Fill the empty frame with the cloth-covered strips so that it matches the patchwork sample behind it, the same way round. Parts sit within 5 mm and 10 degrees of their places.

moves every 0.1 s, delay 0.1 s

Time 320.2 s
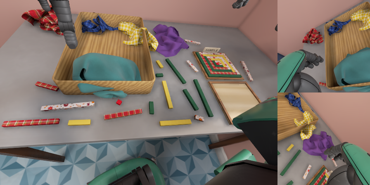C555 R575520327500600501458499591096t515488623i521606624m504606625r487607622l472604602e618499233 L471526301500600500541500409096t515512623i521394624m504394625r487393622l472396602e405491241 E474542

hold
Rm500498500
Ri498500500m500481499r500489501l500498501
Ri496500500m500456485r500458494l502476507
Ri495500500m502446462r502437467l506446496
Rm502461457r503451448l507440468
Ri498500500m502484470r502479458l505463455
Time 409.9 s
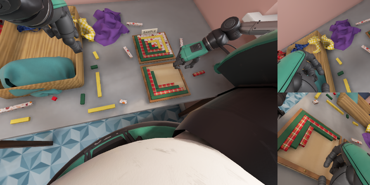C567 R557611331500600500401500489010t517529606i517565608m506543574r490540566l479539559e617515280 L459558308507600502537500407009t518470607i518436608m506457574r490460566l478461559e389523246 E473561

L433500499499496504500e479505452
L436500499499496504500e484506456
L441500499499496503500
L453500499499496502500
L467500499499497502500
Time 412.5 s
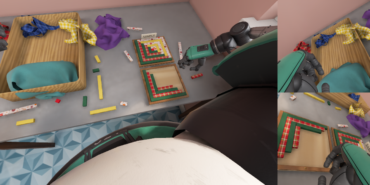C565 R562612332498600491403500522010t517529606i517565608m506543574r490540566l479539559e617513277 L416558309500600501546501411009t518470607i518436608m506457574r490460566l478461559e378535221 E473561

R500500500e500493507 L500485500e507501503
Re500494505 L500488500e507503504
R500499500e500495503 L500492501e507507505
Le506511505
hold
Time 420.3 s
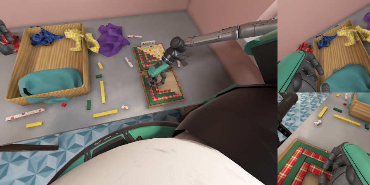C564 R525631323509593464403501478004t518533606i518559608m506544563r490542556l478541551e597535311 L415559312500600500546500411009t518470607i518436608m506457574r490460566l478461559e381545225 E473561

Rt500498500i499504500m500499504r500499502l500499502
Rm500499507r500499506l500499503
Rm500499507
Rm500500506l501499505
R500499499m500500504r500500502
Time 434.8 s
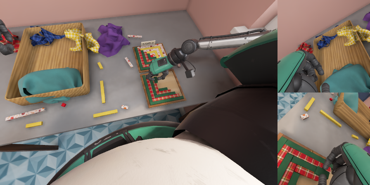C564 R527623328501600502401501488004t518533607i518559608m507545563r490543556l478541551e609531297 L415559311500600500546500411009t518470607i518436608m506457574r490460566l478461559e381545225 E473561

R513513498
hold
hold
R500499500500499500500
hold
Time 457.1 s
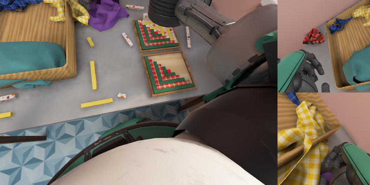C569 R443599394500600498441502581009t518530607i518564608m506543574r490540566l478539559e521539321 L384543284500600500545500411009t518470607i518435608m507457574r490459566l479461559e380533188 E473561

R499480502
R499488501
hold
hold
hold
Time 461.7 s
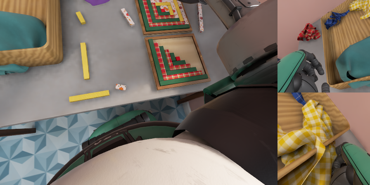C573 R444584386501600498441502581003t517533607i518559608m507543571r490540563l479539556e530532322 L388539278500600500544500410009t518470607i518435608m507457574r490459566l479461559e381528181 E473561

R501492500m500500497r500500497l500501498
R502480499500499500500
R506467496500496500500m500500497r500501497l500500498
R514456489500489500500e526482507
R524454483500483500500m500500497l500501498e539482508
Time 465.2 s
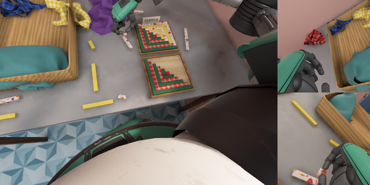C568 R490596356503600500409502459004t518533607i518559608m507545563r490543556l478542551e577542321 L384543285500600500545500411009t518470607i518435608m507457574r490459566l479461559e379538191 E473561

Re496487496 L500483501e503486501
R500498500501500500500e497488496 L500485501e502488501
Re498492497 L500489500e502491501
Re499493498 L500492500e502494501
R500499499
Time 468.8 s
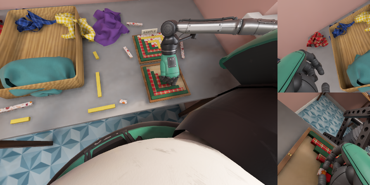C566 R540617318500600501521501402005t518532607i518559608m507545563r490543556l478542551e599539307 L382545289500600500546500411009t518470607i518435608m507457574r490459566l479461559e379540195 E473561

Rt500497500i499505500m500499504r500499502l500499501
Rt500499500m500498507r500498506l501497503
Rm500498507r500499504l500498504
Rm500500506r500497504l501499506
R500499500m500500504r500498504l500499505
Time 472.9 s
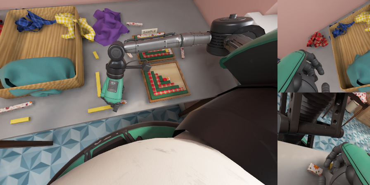C567 R484619291500600503479503402009t518530607i517564608m507543574r490540566l478539559e567557320 L382545289500600500546500411009t518470607i518435608m507457574r490459566l479461559e379540195 E473561

Ri501495500
Ri500495500
R500500500t500497499i500499499
Rt500500498i500497498m500500499r500500499
Rt500502498i501497498m500500497r500500497l501500498
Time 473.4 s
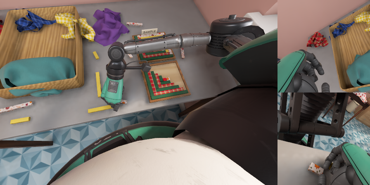C567 R484619291500600503479503402004t518532607i518559608m507543574r490540566l478539559e567557319 L382545289500600500546500411009t518470607i518435608m507457574r490459566l479461559e379540195 E473561

Rt500504498i501496498
Rt500505498i501495498m500500497r500500497l501500497
Ri501494498m500500497r500500497
R500497500t501506497i501493497m500500497r500500497l500500498
R501492500m500500497r500500497l500500498
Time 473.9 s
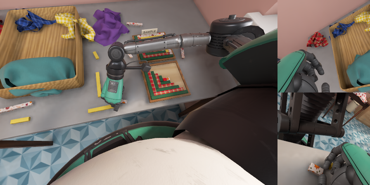C567 R484619291500600503479503402003t518533607i519559608m507543570r490540562l479539556e567557319 L382545289500600500546500411009t518470607i518435608m507457574r490459566l479461559e379540195 E473561

R506482503500499500500
R513474508500498500500t500506497m500500497r500501497l500501498
R526473517500494500500e522480501
R538479525500491500500m500500497l500501498e530478498
R546488530500489500500m500501498r499501498l500501498e534480493
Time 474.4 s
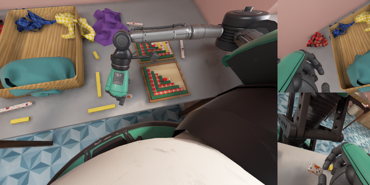C567 R490610294500600503483503402003t518533607i518558608m507543566r490541558l479540553e572552320 L382545289500600500546500411009t518470607i518435608m507457574r490459566l479461559e379540195 E473561

R549496531500489499500e533482490
R551499531500489499500
R551500531500488499500m500501499r500502499
R551501532500488499500
R550502532500488499500
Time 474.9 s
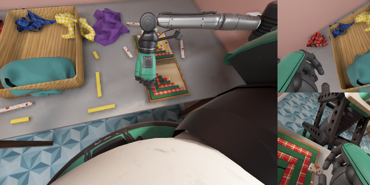C567 R517607311499600503504503400004t518533607i518558608m507545563r490542556l478541551e589543315 L382545289500600500546500411009t518470607i518435608m507457574r490459566l479461559e379540195 E473561

R547505530500489499500
R543509527500490499500
R532513520500493499500
R520515512500495499500
R509511506
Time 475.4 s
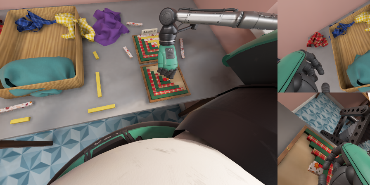C567 R537611323498600503520503402004t518533607i518558608m507545563r490543556l478541551e598538309 L382545289500600500546500411009t518470607i518435608m507457574r490459566l479461559e379540195 E473561

hold
hold
hold
R500505499
R500510498500501499500
R500511498
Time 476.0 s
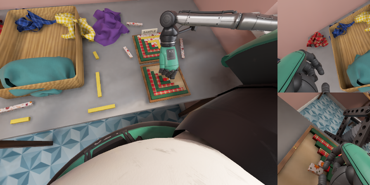C567 R538613324499600503521503402004t518533607i518558608m507545563r490543556l478541551e598539309 L382545289500600500546500411009t518470607i518435608m507457574r490459566l479461559e379540195 E473561

R499507499
R497503495
R494501490t501505498i501495498
R495500491t500502499i500498499
R498499496t500500499i500501500
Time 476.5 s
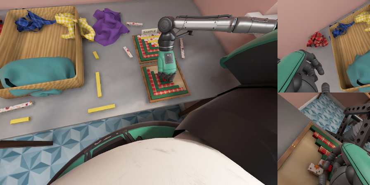C567 R537617322500600503521503402004t518533607i519558608m507545563r490543556l478541551e597540309 L382545289500600500546500411009t518470607i518435608m507457574r490459566l479461559e379540195 E473561

Rt500499499i500502500
Rt500497500i500503500
Rt500496500i499505500m500500501r500499501l500500501
Rt500498500m500499505r500498504l500500503
Rm500500506l500499503
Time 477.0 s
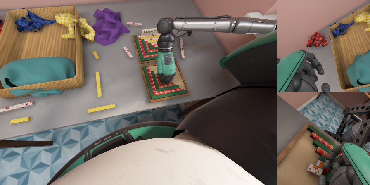C567 R537617321500600503521503402008t518530607i518561608m507545563r490543556l478541551e597541309 L382545289500600500546500411009t518470607i518435608m507457574r490459566l479461559e379540195 E473561

Rm500500506r500499506l501498505
Rm500500506r500499505l500499503
R500496500m500499505r500499504l500500503
R498492500500501500500r500500502l500500502
R489483503500505500500r500500502
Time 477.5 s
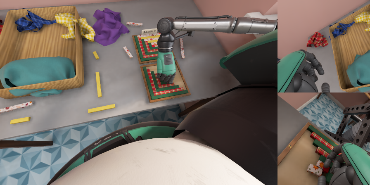C567 R537616321500600503521503402010t518529606i518564608m507544573r490540564l478540557e597540309 L382545289500600500546500411009t518470607i518435608m507457574r490459566l479461559e379540195 E473561

R477478508500510500500l501500501
R458481516500517500500l501500501e479503517
R444489520500523500500
R436495523500526500500l500499501
R434498523500528500500
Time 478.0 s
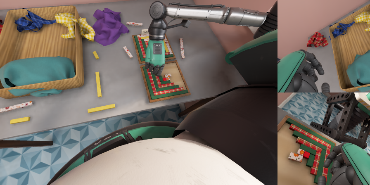C567 R521608327501600503498503400009t518529606i518564608m507544574r490540566l479540559e589541315 L382545289499600500546500411009t518470607i518435608m507457574r490459566l479461559e379540195 E473561

R434499523501528501500
R435499523501528501500
R435500523501528501500e459506512
R434500523501528501500e458504510
R434500523502527501500e456503508
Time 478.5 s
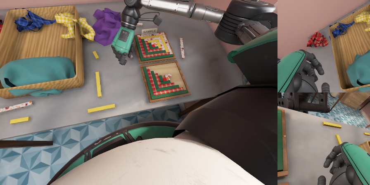C567 R488607338502600501452502412009t518529606i518564608m507544574r490540566l478539560e568547323 L382545289499600500546500411009t518470607i518435608m507457574r490459566l479461559e379540195 E473561

R435502523502527501500e456504505
R439505522501526501500e456504502
R446511519501524501500e458505498
R461517514502517501500e468506496
R477520508502510501500
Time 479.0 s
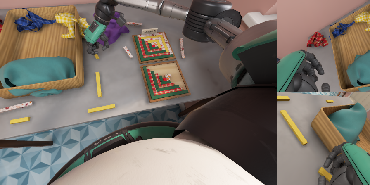C567 R457609349503600500418502443009t518529606i518564608m507544574r490540566l478539560e545549325 L382545289500600500546500411009t518470607i518435608m507457574r490459566l479461559e379540195 E473561

R490515504
R497506502501502501500
hold
hold
R501505500501499500500
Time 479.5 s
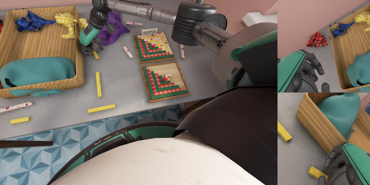C567 R451615352502600501413502451009t518529606i518564608m507544574r490540566l478539560e539551324 L382545289500600500546500411009t518470607i518435608m507457574r490459566l479461559e379540195 E473561

R501510501501498500500
R500511501500498500500
R500507500t499503500i500497500
R500504500t500505500i501495500
R501502500
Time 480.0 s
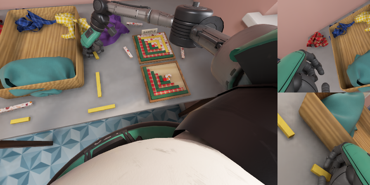C567 R451618352502600501414502449009t518530606i518563608m507544574r490540566l478539560e537553323 L382545289500600500546500411009t518470607i518435608m507457574r490459566l479461559e379540195 E473561

Rt500503500i500495500
Rt500498500i500499500
Rt500500498i500497498r500500499l500500499
Rt501503497i501496497m500500497r500500497l501500497
Rt501506497i501494497
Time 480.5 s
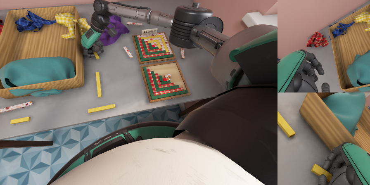C566 R451619352502600502414502449004t517532606i518559608m507544574r490540566l478539559e537553323 L382545289500600500546500411009t518470607i518435608m507457574r490459566l479461559e379540195 E473561

R500500500m500500497r500500497l501501497
Rm500500497r500500497l501501497
R500497500m500500497
R501492499m500500497r500500497l500500498
R507480498500501500500
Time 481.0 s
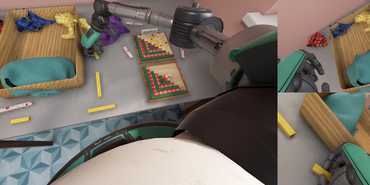C566 R451619352502600501414502449004t518533606i518559608m507544569r490540561l479540555e537553323 L382545289500600500546500411009t518470607i518435608m507457574r490459566l479461559e379540195 E473561

R516471495500502500500m500500497r500501497l500500498
R534471490500503501500
R551479485500505500500m500500497l500501498e565489501
R562490482499506500500m500501498r499501499e571489494
R563496480499506500500
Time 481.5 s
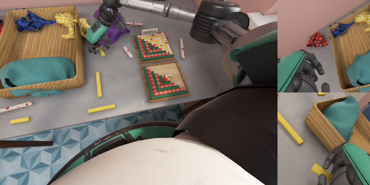C567 R463608349502600503412503453004t518533606i518559608m507544565r490541557l479540552e557549325 L382546289500600500546500411009t518470607i518435608m507457574r490459566l479461559e379540195 E473561

R564500479499506500500
R564500480499506500500t499505497r500501499l500501499
R565501480498506499500
R564501481499506499500
R564500481499506500500
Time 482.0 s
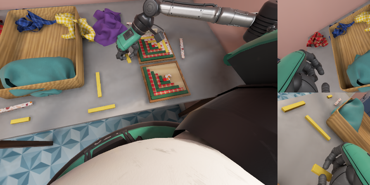C566 R496607338501600502407502463004t518533606i518559608m507545563r490542556l478541551e590542314 L382546289500600500546500411009t518470607i518435608m507457574r490459566l479461559e379540195 E473561

R564500480499506500500
R564500480499506499500
R564501481499506499500
R561504482499505500500
R554509484499505500500e518473462
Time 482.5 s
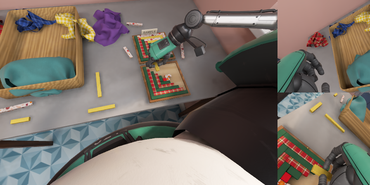C566 R528607328502600502404502473004t517533606i518559608m507545563r490542556l478542551e612526293 L382546289500600500546500411009t518470607i518435608m507457574r490459566l479461559e379540195 E473561

R540514488500504500500
R525516492
R512511497499501499500
hold
R500501500
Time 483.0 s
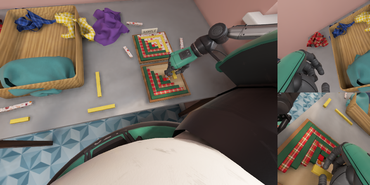C567 R546612323502600502402502479004t517533606i518559608m507545563r490542556l478542551e617518281 L382545289500600500546500411009t518470607i518435608m507457574r490459566l479461559e379540195 E473561

hold
hold
R499505500
R498510500500501500500
R499511500
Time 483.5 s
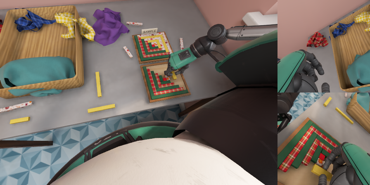C567 R546614323502600501402502479004t517533606i518559608m507545563r490542556l478542551e616518282 L382545289500600500546500411009t518470607i518435608m507457574r490459566l479461559e379540195 E473561

R499507499
R496505495
R493503490t501504498i501495499r500501500
R494502491t500502499i500498500
Rt499500499i500501500r500499500
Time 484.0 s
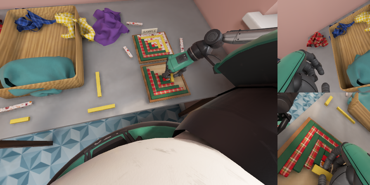C567 R544616320502600501402502480005t518532607i518559608m507545563r490543556l478542550e616519283 L382545289500600500546500411009t518470607i518435608m507457574r490459566l479461559e379540195 E473561

Rt500499500i500502500r500499500
Rt500498500i500503500
R500499500t500497501
R500499500t500498500i499502500
Ri499502500m500500501l500500501
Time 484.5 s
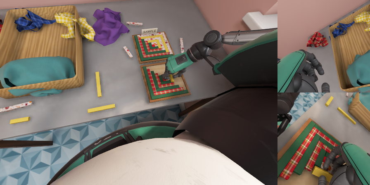C567 R544617320502600501402502480009t517530607i518562607m507545563r490542556l478542550e616519283 L382545289500600500546500411009t518470607i518435608m507457574r490459566l479461559e379540195 E473561

Rm500499505r500499502l500499503
Rm500498507r500499506l501497504 L500500499
R500498500m500499507r500499505l500499504 L501503495501502497500
R500497500m499500505l500500502 L503506490502503495500e503484472
R500496500m499501504r500500502l501500502 L504506487502504494500e505475463
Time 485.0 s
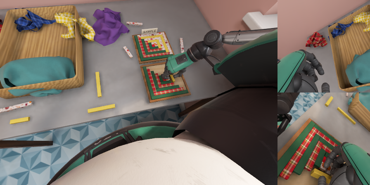C567 R544616320502600501402502480009t517529607i518564607m507543571r490541561l478540555e616519283 L382546288502600501544500410009t518470607i518435608m507457574r490459566l479461559e379540193 E473561

R500496499r500500502l501500502 L506505488503505494500e506480469
R500497499r500500502 L507506489503506494500e507500478
R498489502r500500502l500500502 L508520485503507491500e512541489
R494476506500501500500r500500502 L507536478503508488500e524573491
R486469511r500500502l500500502 L506553474503508487500e536580488
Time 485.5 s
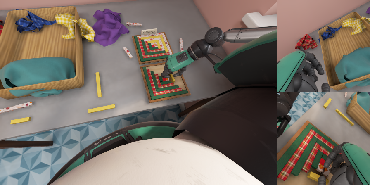C567 R543613321502600501402502480009t517529607i518564607m506544574r490541564l479540558e616518282 L386553281515599505535500406009t518470607i518435608m507457574r490459566l479461559e382539181 E473561

R473465520500502500500 L507558476503508489500
R462471528499503501500l500500501 L506562481502507491500
R456482534499503501500 L506564486500506493500
R452492537500503501500 L505565490500504494500
R451497537500503501500 L503564492500503495500
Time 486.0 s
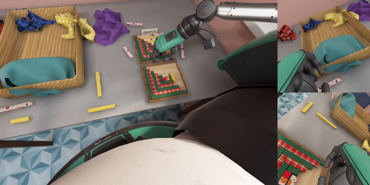C566 R527599333501600500401501484010t517529607i518564607m506544574r490541566l478539559e613523290 L389583271532594506523499403009t518470607i518435608m507457574r490459566l479461559e402570173 E473561

R452498536501503501500 L502562494500502497500
R454499533501503501500 L501559496500502498500
R461500529501503501500 L501551497
R471501522501503501500e476511520 L501539498
R482500514 L501524499
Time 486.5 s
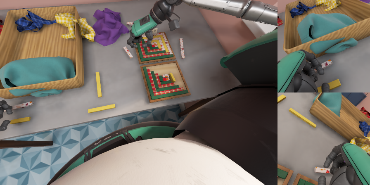C567 R504599350500600499401500489010t517529607i518564607m506544574r490541566l478539559e598538309 L391612269537593505520498402009t518470607i518435608m507457574r490459566l479461559e414577169 E473561

R492499506 L501510500
hold
R501500500
R501501500500500500500
hold
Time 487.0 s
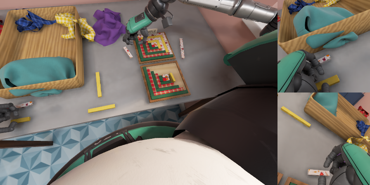C566 R501598352500600500400500490010t517529607i518564607m506544574r490541566l478539559e594539312 L391616269537593506520498402009t518470607i518435608m507457574r490459566l479461559e416579169 E473561

R500500500 L500502499
L499507499
L499510499
L500509500
L500506500t500495500i500506500
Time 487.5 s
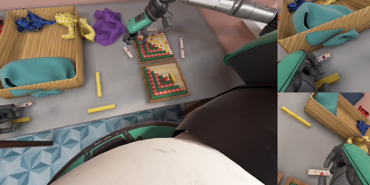C566 R501599352500600500400500490010t517529607i518564607m506544574r490541566l478539559e594539312 L390619268537593506520498402009t518470607i518435608m507457574r490459566l479461559e416579169 E473561

hold
L500501500i500506500
Lt500502499i500501499
Lt500500498i501503498r500500499
L500500500t500497497i501505497m500500497r500500497l500499498
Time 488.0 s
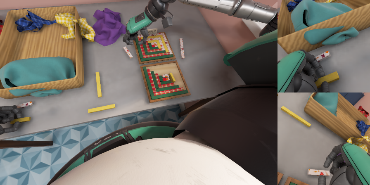C566 R501599352500600500400500490010t517529607i518564607m506544574r490541566l478539559e594539312 L390620269537593506520498402004t518467607i518440608m507457574r490459566l479461559e417579169 E473561

Lt500495497i501506497l501500497
Lm500500497r500500497l501500497
Lt500494497i501507497m500500497r499500497l501500497
L500498500m500500497
L500495500m500500497r500500497l500500498
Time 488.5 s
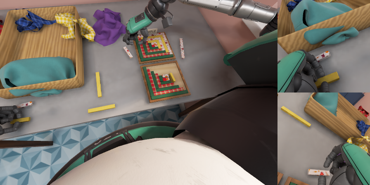C567 R501599352500600500400500490010t517529607i518564607m506544574r490541566l478539559e594539312 L390620269537593506520498402003t518467606i518441608m507457569r490460562l479461555e417579169 E473561

L502485501m500500497l500500498
L507473502m500500497r500499497l500500498
L518464507
L533461514m500499498r500499498l500499498
L547467520
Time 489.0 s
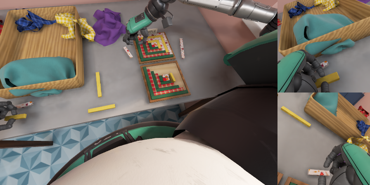C566 R501599352500600500400500490010t517529607i518564607m506544574r490541566l478539559e594539312 L395609271537593506520498402003t518467606i518441608m507457565r490459558l479461553e415578168 E473561

L556479522m500499498r500499498l500499499
L560490524
L561496525
L562498525m500499499r499499499l500499500e506517523
L562499525e511521528
